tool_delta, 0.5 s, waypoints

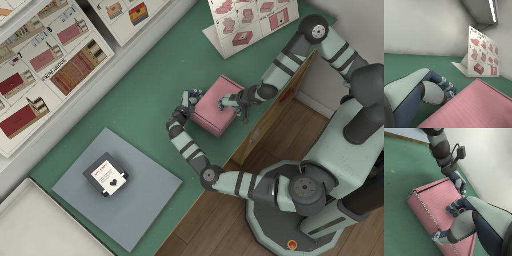R 98 1236 608, 7 100 -4, -87 8 49, 60, tips 13 4 105, 17 76 105, 3 77 105, -10 76 102. L -14 1266 705, 82 37 44, 47 1 -88, 0, tips 12 -36 103, 18 -42 105, 4 -41 105, -10 -43 103. Base. Camera 2119, -4 92 40, 100 4 0

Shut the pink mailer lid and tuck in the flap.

R496495483502500499500t500499500i500500500m501497501r500500500 L502502448504500498500t500498499i500503499m500501500r500500500 B500500500
